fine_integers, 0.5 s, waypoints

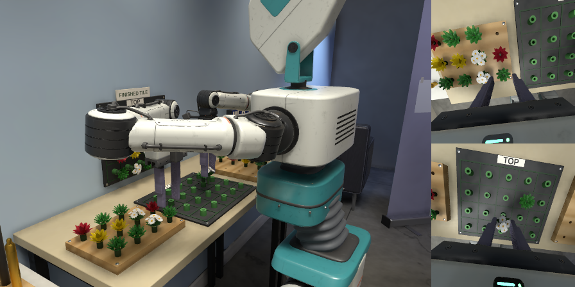R 389 -3 103, 0 0 -100, 9 -100 0, 37. L 342 241 98, 0 0 -100, 9 -100 0, 53. Base. Camera -281 837 489, 58 -77 -25, -80 -60 0
38876,-283,10305,31372,1492,26,3724,34164,24100,9843,31343,1464,10,5261,0,0,0

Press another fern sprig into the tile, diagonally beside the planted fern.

38891,-421,8395,31419,1503,35,3467,34192,23933,7631,31391,1474,-27,4961,8,-3,0
